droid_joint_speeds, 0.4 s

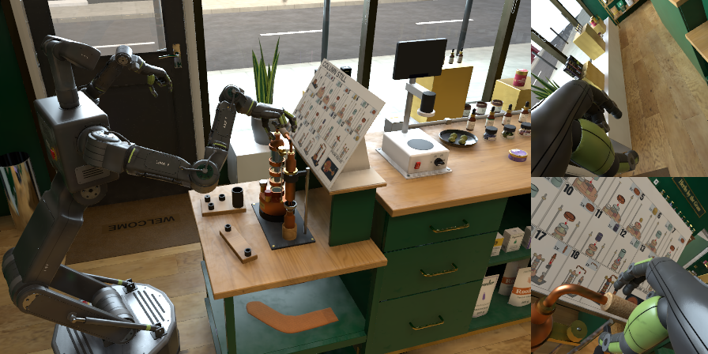R joints 67 39 -37 95 11 -98 49, 621 -363 396, 32 -27 -91, 75 -51 42, 60, tips 15 10 124, 24 84 126, 6 84 125, -10 40 66, -22 39 59. L joints 52 59 -15 120 64 -94 27, 470 305 383, 18 -3 -98, -97 17 -18, 31, tips 15 -15 124, 15 -78 125, 6 -43 74, -10 -40 66, -21 -39 59. Torso joints 403. Base. Camera -275 -1538 1074, 50 71 -50, 82 -58 -1

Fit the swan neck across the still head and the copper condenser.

[0.19, 0.01, 0.00, 0.05, 0.11, -0.17, -0.09, 0.38, 0.000, 0.000, 0.000, 0.000, 0.000, 0.000, 0.000, 0.000, 0.000, 0.000, 0.000, 0.000, 0.000, 0.000, 0.000, -0.01, 0.00, 0.00, 0.00, 0.00, 0.00, 0.00, 0.68, 0.000, 0.000, 0.000, 0.000, 0.000, 0.000, 0.000, 0.000, 0.000, 0.000, 0.000, 0.000, 0.000, 0.000, 0.000, 0.002, 0.000, 0.000, 0.000]
